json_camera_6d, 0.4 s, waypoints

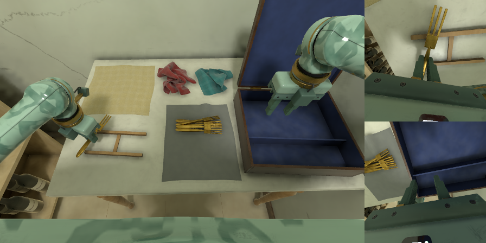R 268 -32 488, 0 53 85, 100 1 0, 40. L -297 54 575, 0 53 85, 93 31 -19, 9. Base. Head 0 58. Camera 566, 0 -53 -85
{"right": {"position": [0.268, -0.032, 0.488], "rotation": [0.009, -0.847, 0.531, 1.000, 0.008, -0.005], "gripper": 0.040}, "left": {"position": [-0.297, 0.054, 0.575], "rotation": [0.367, -0.789, 0.492, 0.930, 0.313, -0.191], "gripper": 0.009}, "base": [0.000, 0.000, 0.000], "head": [0.001, 1.013]}

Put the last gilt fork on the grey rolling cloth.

{"right": {"position": [0.268, -0.032, 0.488], "rotation": [0.001, -0.848, 0.530, 1.000, 0.001, 0.000], "gripper": 0.040}, "left": {"position": [-0.262, 0.047, 0.577], "rotation": [0.568, -0.697, 0.437, 0.823, 0.483, -0.299], "gripper": 0.007}, "base": [0.000, 0.000, 0.000], "head": [0.001, 1.012]}
